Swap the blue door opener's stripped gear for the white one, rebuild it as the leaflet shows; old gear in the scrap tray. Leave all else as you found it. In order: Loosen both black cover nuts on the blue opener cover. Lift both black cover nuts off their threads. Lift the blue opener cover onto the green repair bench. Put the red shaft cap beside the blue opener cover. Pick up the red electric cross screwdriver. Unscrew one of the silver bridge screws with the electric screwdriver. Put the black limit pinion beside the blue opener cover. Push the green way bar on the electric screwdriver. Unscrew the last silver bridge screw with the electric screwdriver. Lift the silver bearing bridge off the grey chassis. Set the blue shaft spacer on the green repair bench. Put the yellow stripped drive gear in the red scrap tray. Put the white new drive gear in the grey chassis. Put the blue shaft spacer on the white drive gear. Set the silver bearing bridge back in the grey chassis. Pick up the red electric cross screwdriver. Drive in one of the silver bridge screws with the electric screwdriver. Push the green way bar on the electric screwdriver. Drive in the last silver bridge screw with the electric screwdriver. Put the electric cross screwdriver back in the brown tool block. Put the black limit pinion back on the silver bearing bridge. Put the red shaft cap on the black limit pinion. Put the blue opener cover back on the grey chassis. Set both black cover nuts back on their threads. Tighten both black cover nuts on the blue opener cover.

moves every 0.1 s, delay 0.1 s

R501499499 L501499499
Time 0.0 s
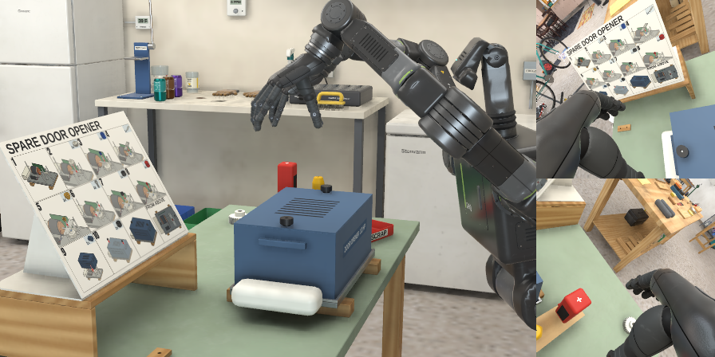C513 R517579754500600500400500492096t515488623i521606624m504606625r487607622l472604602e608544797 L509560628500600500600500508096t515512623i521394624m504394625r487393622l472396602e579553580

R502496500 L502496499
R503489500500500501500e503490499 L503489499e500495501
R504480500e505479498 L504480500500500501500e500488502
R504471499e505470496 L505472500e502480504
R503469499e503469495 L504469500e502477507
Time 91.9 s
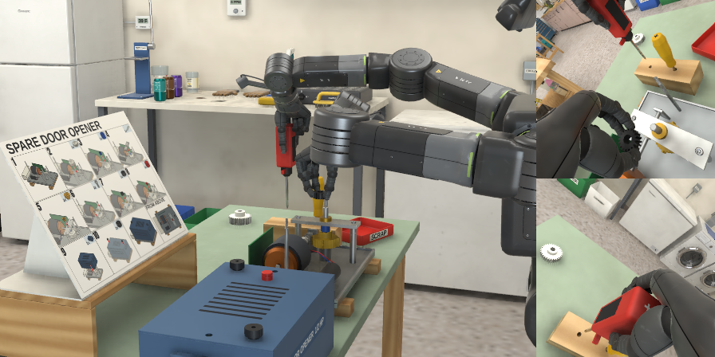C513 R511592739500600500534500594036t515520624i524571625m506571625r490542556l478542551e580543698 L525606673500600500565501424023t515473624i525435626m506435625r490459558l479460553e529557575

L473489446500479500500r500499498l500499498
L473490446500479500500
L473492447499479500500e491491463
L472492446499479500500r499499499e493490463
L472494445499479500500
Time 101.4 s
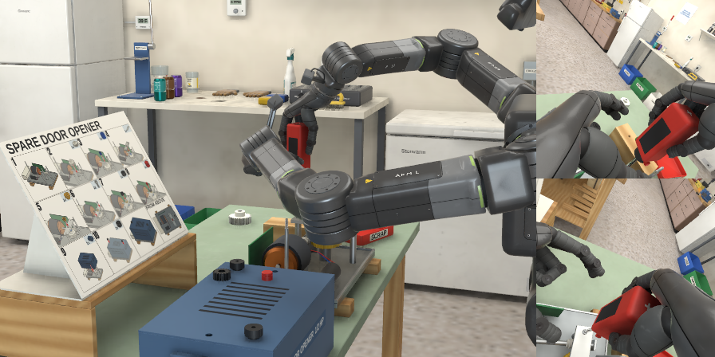C513 R517585693500600497422502563036t515521624i524571625m506571625r490542556l478542551e607533714 L506588678559538572577500437084t515503625i524404625m506404626r490460566l478461559e524584556

hold
hold
hold
hold
hold
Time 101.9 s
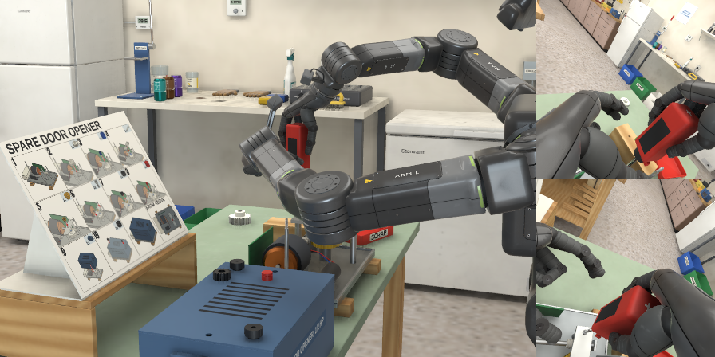C513 R516584693500600497422502563036t515521624i524571625m506571625r490542556l478542551e607533714 L506588678559538572577500437084t515503625i524404625m506404626r490460566l478461559e524584556

hold
hold
hold
hold
hold
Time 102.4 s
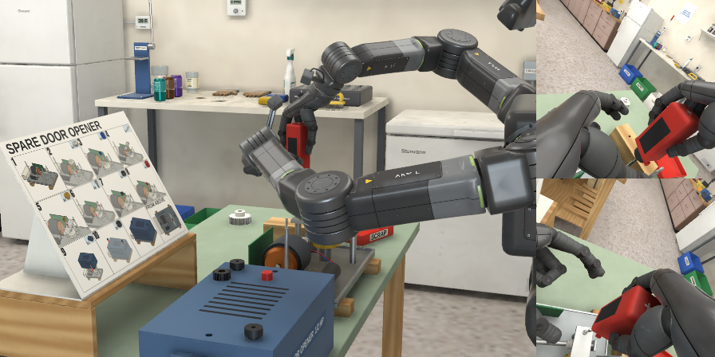C513 R516584693500600497422502563036t515521624i524571625m506571625r490542556l478542551e607533714 L506588678559538572577500437084t515503625i524404625m506404626r490460566l478461559e524584556

R502506499
hold
hold
hold
hold
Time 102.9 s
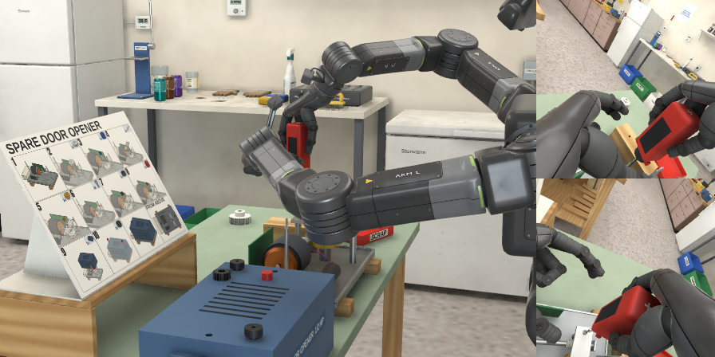C513 R516584693500600497422502563036t515521624i524571625m506571625r490542556l478542551e607533714 L506588678559538572577500437084t515503625i524404625m506404626r490460566l478461559e524584556

hold
hold
hold
R501507500
hold
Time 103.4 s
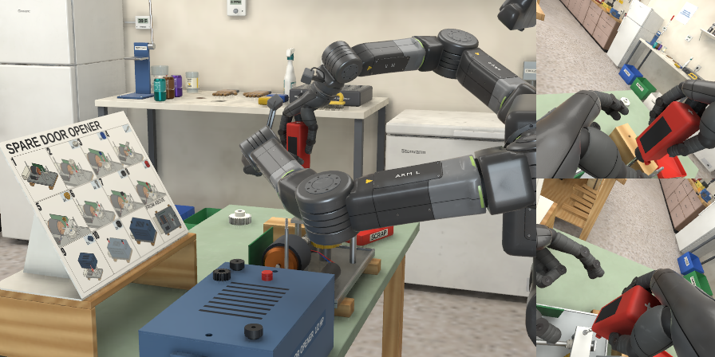C513 R516584693500600497422502563036t515521624i524571625m506571625r490542556l478542551e607533714 L506588678559538572577500437084t515503625i524404625m506404626r490460566l478461559e524584556

hold
R502507499
hold
hold
hold
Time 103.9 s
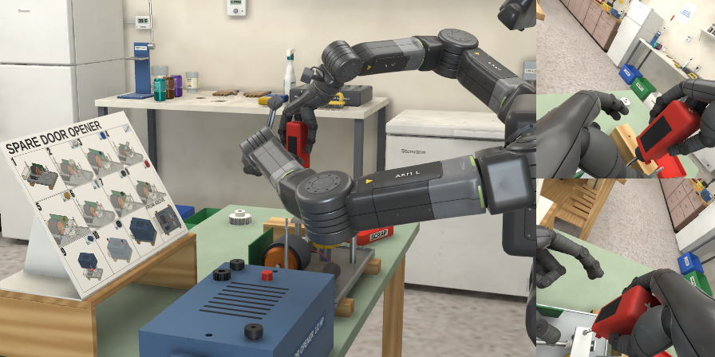C513 R516584693500600497422502563036t515521624i524571625m506571625r490542556l478542551e607533714 L506588678559538572577500437084t515503625i524404625m506404626r490460566l478461559e524584556

hold
hold
hold
R502507499
hold
